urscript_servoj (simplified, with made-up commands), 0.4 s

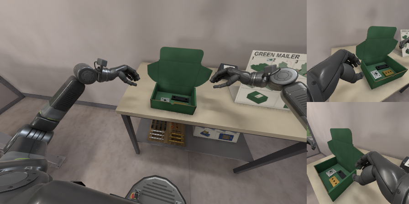R joints 65 47 -49 77 113 -53 -4, 592 -182 1047, -7 71 -70, 88 37 28, 23, tips 15 27 124, 21 65 125, 4 66 125, -13 67 121, -28 69 109. L joints 35 54 -16 111 75 -55 39, 515 213 1053, 15 -70 -70, -97 2 -23, 25, tips 15 -27 125, 21 -67 125, 4 -67 125, -12 -67 122, -27 -69 109. Torso joints 293. Base. Head 13 45. Camera 91 19 1383, 66 16 -73, 23 -97 -1
right: servoj([1.1387, 0.8201, -0.8579, 1.3365, 1.9792, -0.9329, -0.0764])
right: rq_move(193)
right: set_thumb([0.015, 0.027, 0.124])
right: set_index([0.021, 0.065, 0.125])
right: set_middle([0.004, 0.066, 0.125])
right: set_ring([-0.013, 0.067, 0.121])
right: set_little([-0.028, 0.069, 0.109])
left: servoj([0.6139, 0.9346, -0.2850, 1.9426, 1.3170, -0.9553, 0.6892])
left: rq_move(188)
left: set_thumb([0.015, -0.027, 0.125])
left: set_index([0.021, -0.067, 0.125])
left: set_middle([0.004, -0.067, 0.125])
left: set_ring([-0.012, -0.067, 0.122])
left: set_little([-0.027, -0.069, 0.109])
set_torso([0.293])
set_base([0.000, 0.000, 0.0000])
set_head([0.2285, 0.7823])

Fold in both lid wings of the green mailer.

right: servoj([1.1283, 0.8827, -0.9285, 1.3956, 1.8827, -0.6323, 0.4316])
right: rq_move(189)
right: set_thumb([0.015, 0.027, 0.125])
right: set_index([0.021, 0.067, 0.125])
right: set_middle([0.004, 0.067, 0.125])
right: set_ring([-0.013, 0.068, 0.122])
left: servoj([0.6587, 0.7480, -0.2832, 1.8229, 0.9656, -0.9040, 1.1462])
set_torso([0.294])
set_base([0.000, 0.000, -0.0001])
